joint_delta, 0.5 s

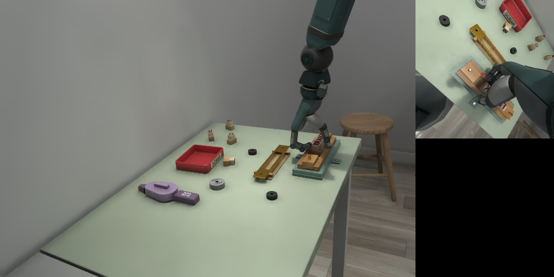R joints 32 31 129 16 -27, 353 -187 51, -54 2 -84, 84 -10 -54, 28, tips 15 31 124, 23 73 99, 4 75 103. Torso joints 652. Base. Camera 313 731 473, 33 -86 -39, -94 -32 -10

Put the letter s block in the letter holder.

R517415499575521501t500500500i500501500m500501500 B500500500
